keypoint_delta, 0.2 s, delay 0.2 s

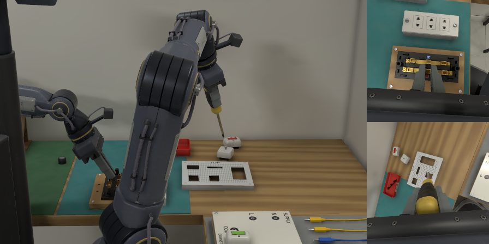R 74 434 1329, 23 87 45, 41 33 -85, 29. L -193 664 1378, 50 87 2, 3 0 -100, 10. Base. Camera 726, 0 35 94, 100 0 0

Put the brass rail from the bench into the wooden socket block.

R500500500512509475488490524 L501513500499499510500499491 B500500500
